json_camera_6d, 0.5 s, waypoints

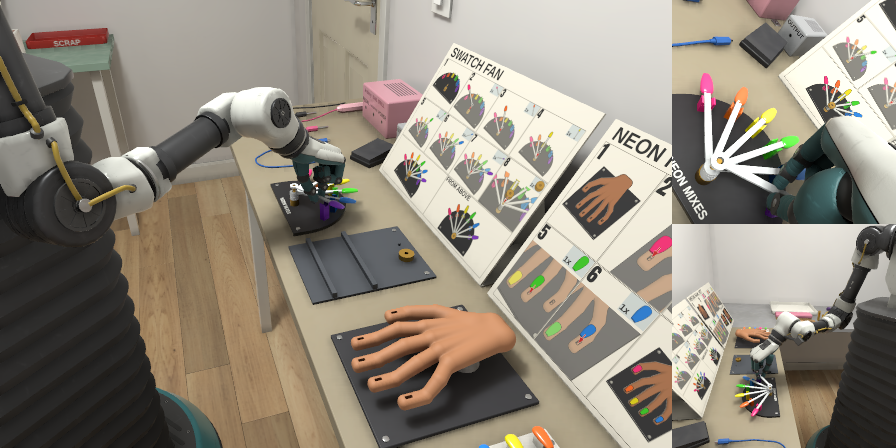R -34 -56 957, 5 82 57, 72 -43 55, 0, tips 14 38 125, 16 56 126, 7 44 65, -10 42 57, -21 41 52. Base. Camera 1299, 0 -84 -54
{"arm": {"position": [-0.034, -0.056, 0.957], "rotation": [-0.693, -0.382, 0.612, 0.719, -0.426, 0.549], "gripper": 0.000, "thumb": [0.014, 0.038, 0.125], "index": [0.016, 0.056, 0.126], "middle": [0.007, 0.044, 0.065], "ring": [-0.010, 0.042, 0.057], "little": [-0.021, 0.041, 0.052]}, "base": [0.000, 0.000, 0.000]}

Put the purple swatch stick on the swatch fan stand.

{"arm": {"position": [-0.034, -0.052, 0.960], "rotation": [-0.693, -0.382, 0.612, 0.719, -0.426, 0.549], "gripper": 0.000, "thumb": [0.016, 0.047, 0.123], "index": [0.017, 0.047, 0.123], "middle": [0.007, 0.044, 0.065], "ring": [-0.011, 0.042, 0.057], "little": [-0.021, 0.040, 0.053]}, "base": [0.000, 0.000, 0.000]}
